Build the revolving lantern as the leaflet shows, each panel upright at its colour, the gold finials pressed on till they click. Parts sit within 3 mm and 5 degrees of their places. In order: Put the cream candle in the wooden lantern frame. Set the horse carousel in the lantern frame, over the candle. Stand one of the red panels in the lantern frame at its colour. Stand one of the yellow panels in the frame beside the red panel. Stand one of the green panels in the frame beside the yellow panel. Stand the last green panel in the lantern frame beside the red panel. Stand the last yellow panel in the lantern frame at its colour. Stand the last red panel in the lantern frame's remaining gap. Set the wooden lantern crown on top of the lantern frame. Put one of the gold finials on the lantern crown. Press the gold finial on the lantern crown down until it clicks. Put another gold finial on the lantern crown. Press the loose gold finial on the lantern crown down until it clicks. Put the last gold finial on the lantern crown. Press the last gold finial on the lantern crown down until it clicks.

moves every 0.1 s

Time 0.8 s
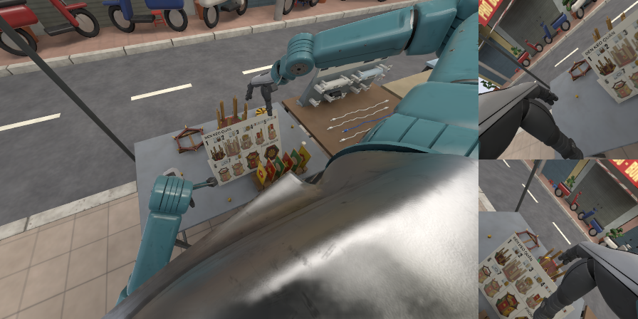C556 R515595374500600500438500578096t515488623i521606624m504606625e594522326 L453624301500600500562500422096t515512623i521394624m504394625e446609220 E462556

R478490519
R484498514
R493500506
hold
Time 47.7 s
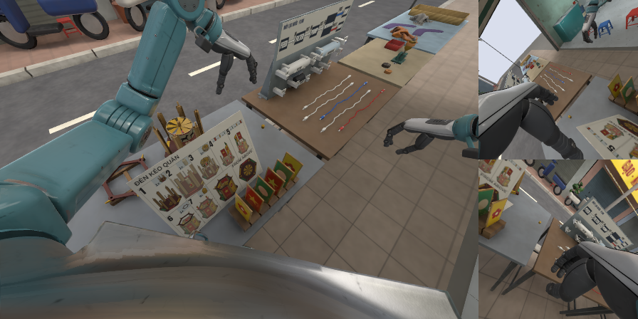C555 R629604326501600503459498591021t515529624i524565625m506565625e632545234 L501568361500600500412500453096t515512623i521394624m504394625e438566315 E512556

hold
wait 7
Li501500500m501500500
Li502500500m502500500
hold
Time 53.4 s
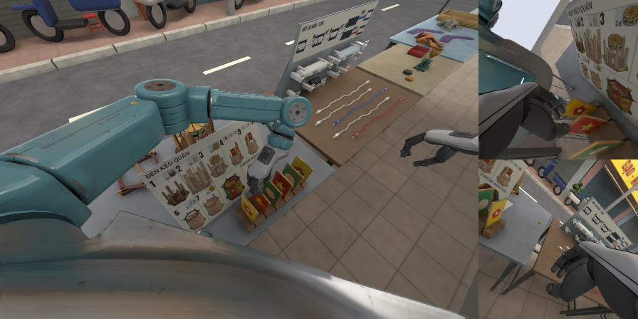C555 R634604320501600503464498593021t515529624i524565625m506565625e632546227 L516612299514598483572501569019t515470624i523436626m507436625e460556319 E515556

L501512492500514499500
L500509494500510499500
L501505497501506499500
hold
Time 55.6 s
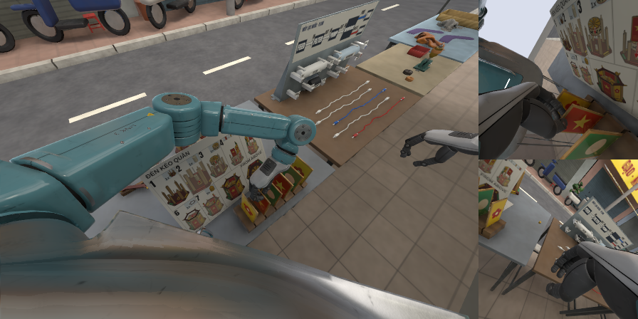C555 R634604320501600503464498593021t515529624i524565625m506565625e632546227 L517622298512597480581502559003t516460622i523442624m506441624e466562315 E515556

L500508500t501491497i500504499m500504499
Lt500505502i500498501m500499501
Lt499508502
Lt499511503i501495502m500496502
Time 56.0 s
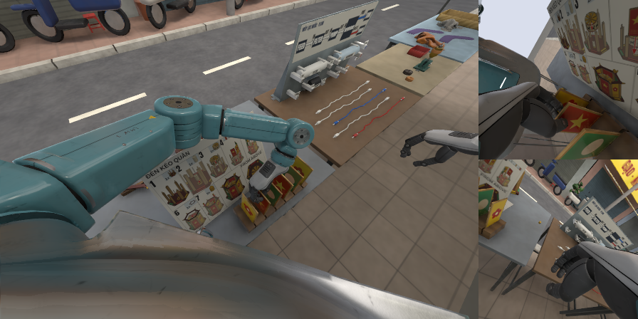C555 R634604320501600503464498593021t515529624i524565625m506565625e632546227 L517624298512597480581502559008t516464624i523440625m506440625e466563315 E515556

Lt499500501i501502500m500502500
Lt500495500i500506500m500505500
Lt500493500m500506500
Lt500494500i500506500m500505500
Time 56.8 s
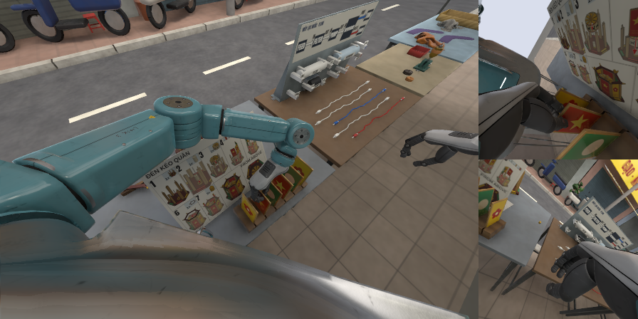C555 R634604320501600503464498593021t515529624i524565625m506565625e632546227 L517624298512597480581502559001t515461625i524445626m507445626e466563315 E515556

hold
hold
L499497499501500499500
L497493497502500498500e493493505
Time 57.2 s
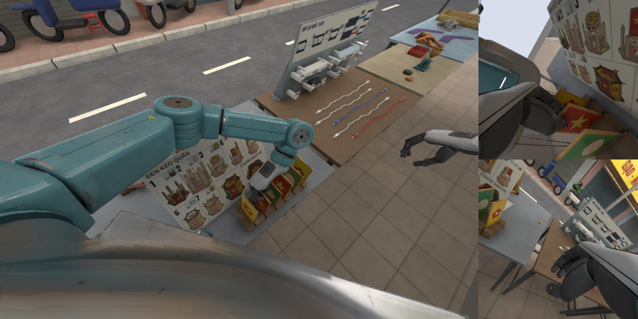C555 R634604320501600503464498593021t515529624i524565625m506565625e632546227 L517624297512597481581501559000t515461624i524445626m507445625e466562315 E515556

L497486498
L499481499
L500477500
L500476500
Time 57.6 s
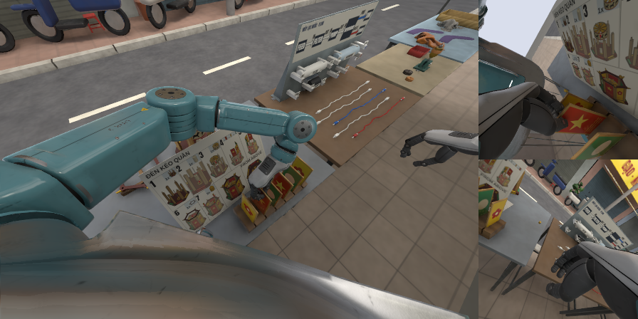C555 R634604320501600503464498593021t515529624i524565625m506565625e632546227 L517616297514597482581499559000t515461624i524446626m507446625e464558317 E515556

L500477500e499482505
L500479500e500478505
L500487500e500485503
hold
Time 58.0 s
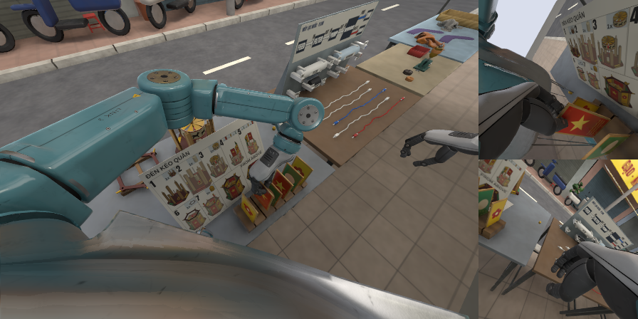C555 R634604320501600503464498593021t515529624i524565625m506565625e632546227 L517608297514597482581500559000t515461624i524446626m507446625e464551319 E515556

hold
hold
L497488504500496500500
L493475509499492500500
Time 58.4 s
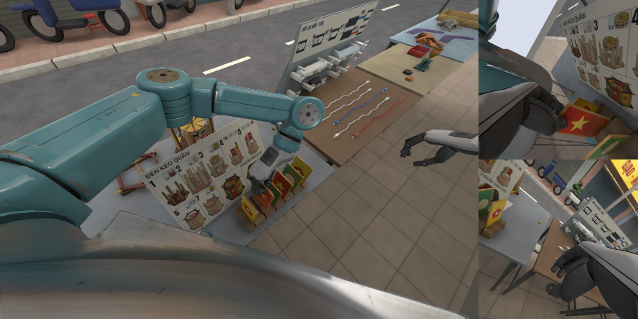C555 R634604320501600503464498593021t515529624i524565625m506565625e632546227 L516606297514597482579500561000t515461624i524446626m507446625e463550319 E515556

L488463513499488500500e479480508
L486455515499485501500e475466509
L486451516499484501500e475463507
L486451516499484501500e475471504
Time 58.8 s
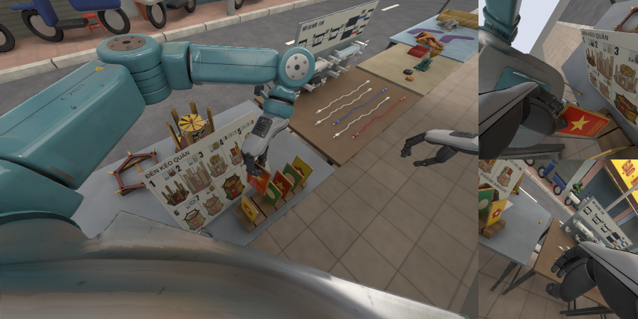C555 R634604319501600503464498593021t515529624i524565625m506565625e632545227 L511587303517597485565501576000t515461624i524446626m507446625e453537322 E515556

L485450516499484500500e473473501
L485451516499484500500
L485451516499484501500
L485453517499484501500
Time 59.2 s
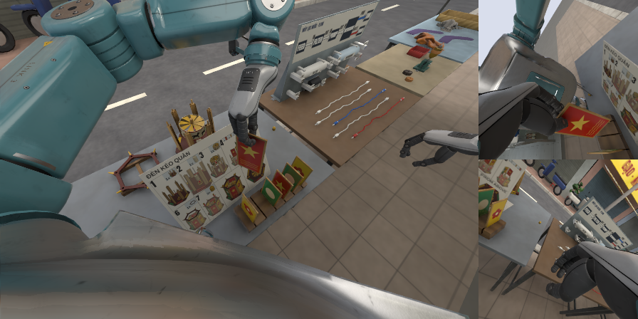C555 R634605320501600503464498593021t515529624i524565625m506565625e632546228 L504566311520597488545502589000t515461624i524446626m507446625e442528323 E515556

L483454520500483501500e478477495
L480457523499482501500e479477494
L475466528499482500500
L471478533499483500500
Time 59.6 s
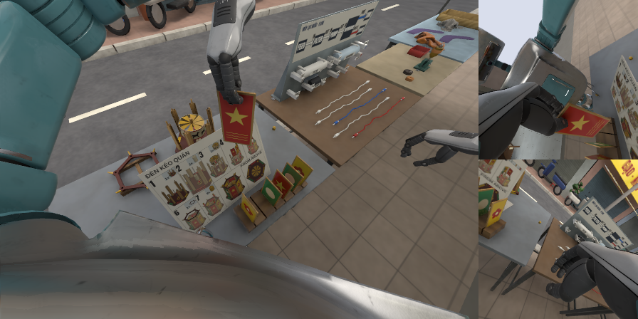C555 R634604320501600503464498593021t515529624i524565625m506565625e632545227 L496547321522597492520503598000t515461624i524446626m507446625e433519320 E515556

L467490537499483500500
L465498539500484500500e479501497
L465503540500484501500e482502496
L466508539500483501500e485503497
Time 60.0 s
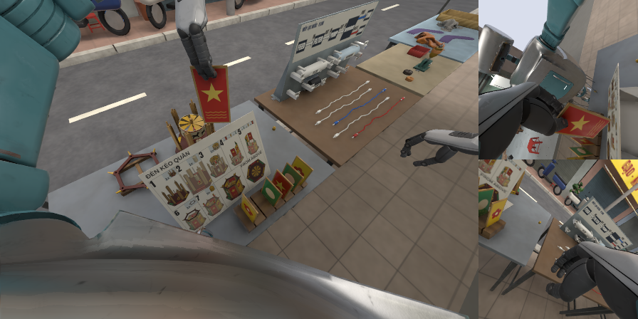C555 R634604320501600503464497593021t515529624i524565625m506565625e632546227 L481546337523597497495504600000t515461624i524446626m507446625e424519319 E515556

L468518537499483500500e486507498
L470526534499483500500e486510498
L472533532500483500500
L474536529500484500500
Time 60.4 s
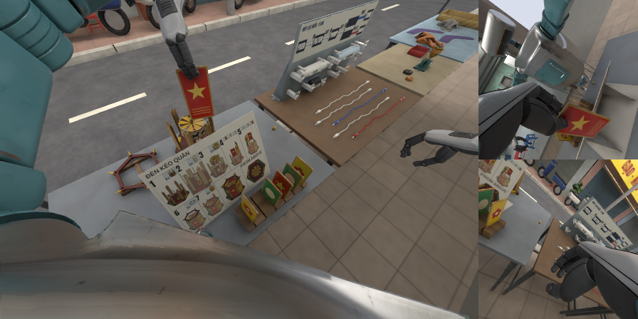C555 R634604320501600503464498593021t515529624i524565625m506565625e632546227 L468556353524597501470506595000t515461624i524446626m507446625e418524318 E515556

L475538528500484500500
L477537526500485500500
L481531521500488501500
L487522515500491501500
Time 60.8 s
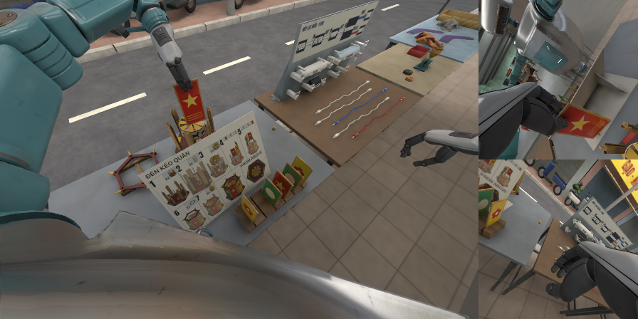C555 R634604320501600503464498593021t515529624i524565625m506565625e632546227 L458571364523597505450507586000t515461624i524446626m507446625e416532319 E515556

L494511508501495500500
L498503503
hold
hold
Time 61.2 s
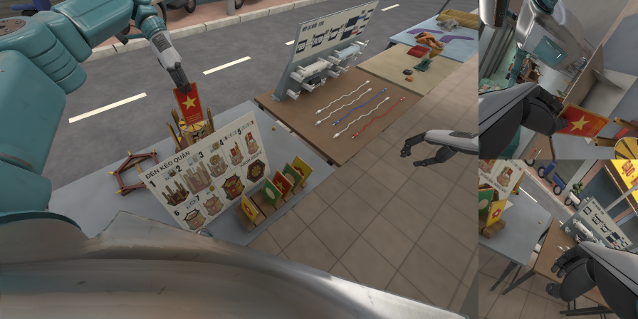C555 R634604320501600503464498593021t515529624i524565625m506565625e632546227 L456574366523597507446506584000t515461624i524446626m507446625e416533319 E515556

hold
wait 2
L501505500
L501511501
L501514501
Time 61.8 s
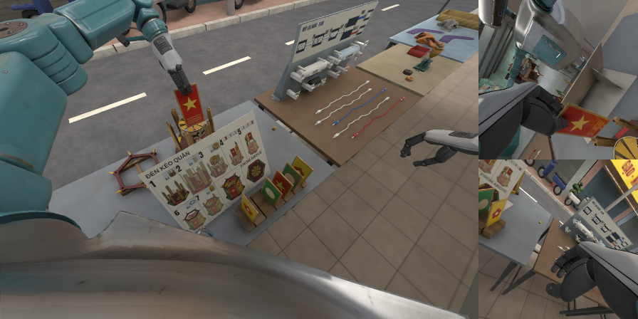C555 R634604320501600503464498593021t515529624i524565625m506565625e632546227 L456576366523597507446506584000t515461624i524446626m507446625e416534319 E515556

L502513501499501500500
L501512500
L500511500500500500500e499502499
L499510500e498501500
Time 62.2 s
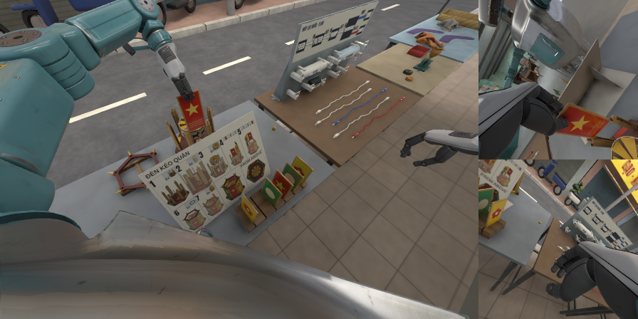C555 R634604320501600503464498593021t515529624i524565625m506565625e632546227 L457582366523597506447507585000t515461624i524446626m507446625e417536319 E515556

L500508500
L500506500
hold
hold
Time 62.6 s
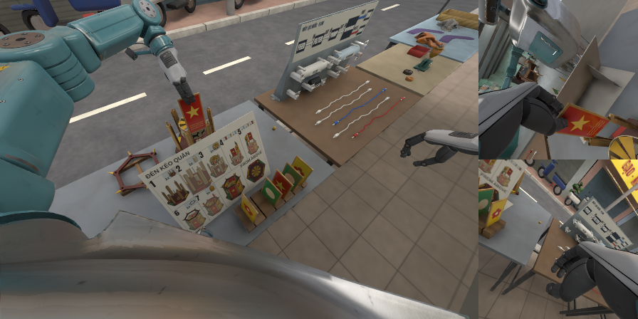C555 R634604320501600503464498593021t515529624i524565625m506565625e632546227 L457584366523597506447507585000t515461624i524446626m507446625e417537319 E515556

hold
hold
L500509500
L500519500
L499527500
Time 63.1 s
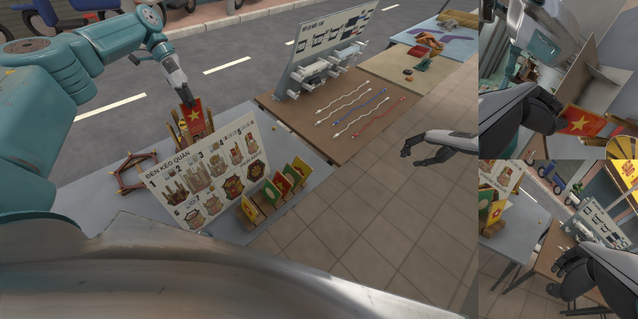C555 R634604320501600503464498593021t515529624i524565625m506565625e632546227 L457589366523597506447507585000t515461624i524446626m507446625e417539319 E515556

L500530500
L500532500
L500534500
L500535500
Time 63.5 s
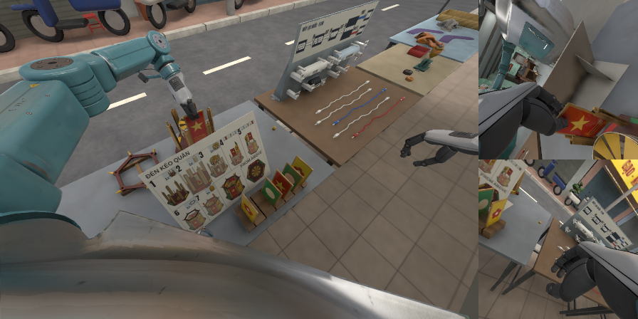C555 R634604320501600503464498593021t515529624i524565625m506565625e632546227 L456604366523597506447507585000t515461624i524446626m507446625e419546320 E515556

L500534500
L500530500
L500526500
L500520500
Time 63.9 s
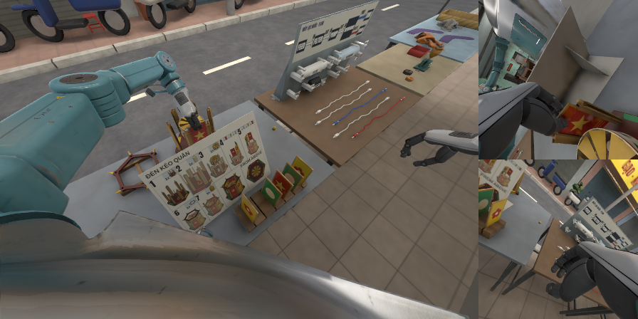C555 R634604320501600503464498593021t515529624i524565625m506565625e632546227 L456616366523597506447507585000t515461624i524446626m507446625e423553320 E515556

L500515500
L500512500
L500511500
hold
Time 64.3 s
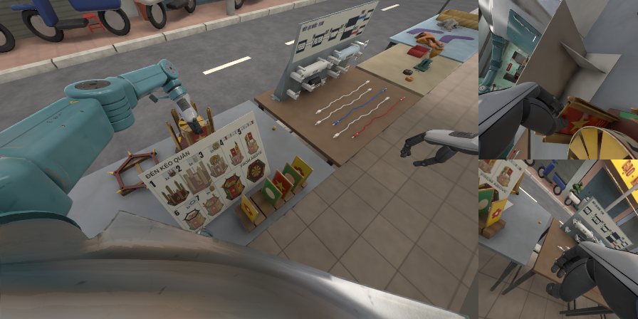C555 R634604320501600503464498593021t515529624i524565625m506565625e632546227 L456621366523597506447507585000t515461624i524446626m507446625e427556320 E515556

L500502500
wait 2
Lt501497499i499502499m500501499
L500499500t500501500i500501500m500501500
L500498500i500499500m500499500
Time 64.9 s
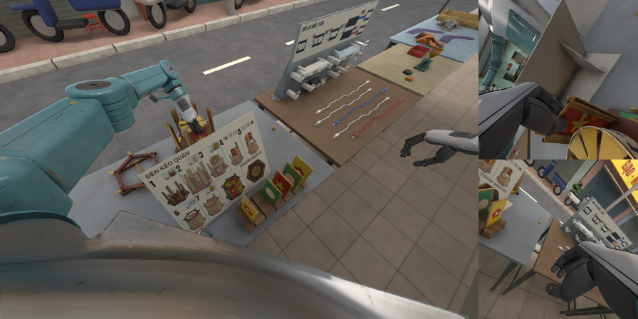C555 R634604320501600503464498593021t515529624i524565625m506565625e632546227 L456621366523597506447507585002t515462624i524445626m507445625e427556320 E515556

L500497501t500501500i500498500m500498500
L500492501t500502500i500497500m500497500e495492500
L501486500t500503500i500497500m500497500
L500482500t500507500i500492500m500492500
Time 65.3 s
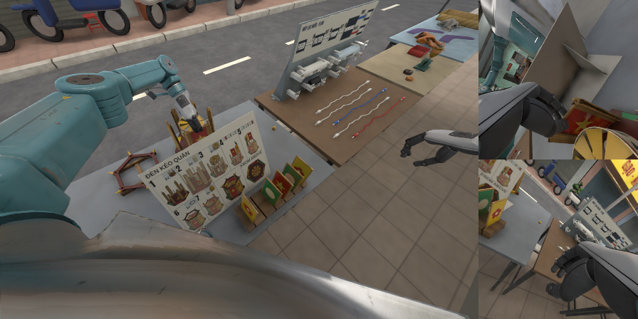C555 R634604320501600503464498593021t515529624i524565625m506565625e632545227 L456617366523597507447507585007t515464624i524442626m507442625e425554320 E515556

L499480500
L500482499
L500485500
L500491500t500501500
